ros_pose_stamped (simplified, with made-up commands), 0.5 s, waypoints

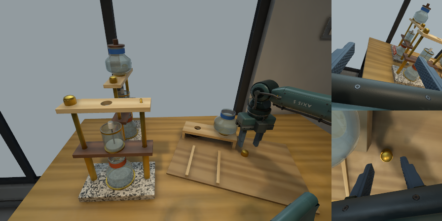R 382 -537 68, -1 1 -100, -43 -90 0, 48. L 399 275 269, 84 -54 -7, -52 -84 16, 110. Base. Head -28 29. Camera 110 -43 463, 78 -41 -48, -47 -88 0
right_pose: {position: {x: 0.3816, y: -0.5367, z: 0.0679}, orientation: {x: -0.976, y: 0.219, z: 0.003, w: 0.003}}
right_gripper: {position: 0.0482}
left_pose: {position: {x: 0.3990, y: 0.2751, z: 0.2689}, orientation: {x: 0.716, y: -0.146, z: 0.637, w: 0.244}}
left_gripper: {position: 0.1100}
base: {forward: 0.0000, left: 0.0000, turn_left: 0.000}
head: {pan: -0.489, tilt: 0.498}

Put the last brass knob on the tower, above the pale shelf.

right_pose: {position: {x: 0.3819, y: -0.5364, z: 0.0220}, orientation: {x: -0.976, y: 0.219, z: -0.001, w: 0.002}}
left_pose: {position: {x: 0.3991, y: 0.2751, z: 0.2689}, orientation: {x: 0.716, y: -0.146, z: 0.637, w: 0.244}}
head: {pan: -0.486, tilt: 0.498}
